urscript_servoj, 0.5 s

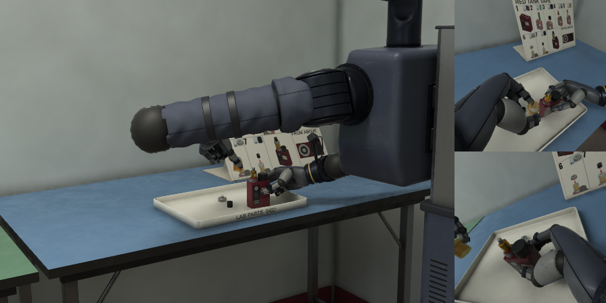R joints 43 43 -80 110 -17 -31 149, 519 -7 50, 20 88 -43, 97 -23 0, 23, tips 16 27 124, 24 65 126, 7 65 125, -10 43 56, -22 42 51. L joints 74 56 -85 110 88 -35 41, 511 87 145, -22 -58 -78, -93 36 0, 10, tips 16 -29 124, 15 -63 125, 7 -45 63, -10 -41 57, -22 -41 51. Torso joints 629. Base. Camera -810 1141 532, 77 -60 -21, -62 -79 -2
servoj([0.7481, 0.7511, -1.3956, 1.9213, -0.2917, -0.5396, 2.6035]) # right
rq_move(194) # right
set_thumb([0.016, 0.027, 0.124]) # right
set_index([0.024, 0.065, 0.126]) # right
set_middle([0.007, 0.065, 0.125]) # right
set_ring([-0.010, 0.043, 0.056]) # right
set_little([-0.022, 0.042, 0.051]) # right
servoj([1.2890, 0.9765, -1.4753, 1.9202, 1.5325, -0.6059, 0.7217]) # left
rq_move(229) # left
set_thumb([0.016, -0.029, 0.124]) # left
set_index([0.015, -0.063, 0.125]) # left
set_middle([0.007, -0.045, 0.063]) # left
set_ring([-0.010, -0.041, 0.057]) # left
set_little([-0.022, -0.041, 0.051]) # left
set_torso([0.629])
set_base([0.000, 0.000, 0.0000])

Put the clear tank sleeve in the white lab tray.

servoj([0.7496, 0.7519, -1.3964, 1.9236, -0.2900, -0.5411, 2.6026]) # right
rq_move(234) # right
set_thumb([0.020, 0.058, 0.112]) # right
set_index([0.021, 0.047, 0.120]) # right
set_middle([0.006, 0.053, 0.120]) # right
set_ring([-0.010, 0.042, 0.056]) # right
set_little([-0.021, 0.041, 0.051]) # right
servoj([1.1191, 0.8627, -1.4065, 1.6151, 2.0102, -0.7554, -0.0869]) # left
rq_move(255) # left
set_thumb([0.017, -0.040, 0.121]) # left
set_index([0.017, -0.052, 0.122]) # left
set_middle([0.007, -0.045, 0.062]) # left
set_ring([-0.011, -0.043, 0.055]) # left
set_little([-0.021, -0.041, 0.051]) # left
set_base([0.000, 0.000, 0.0001])
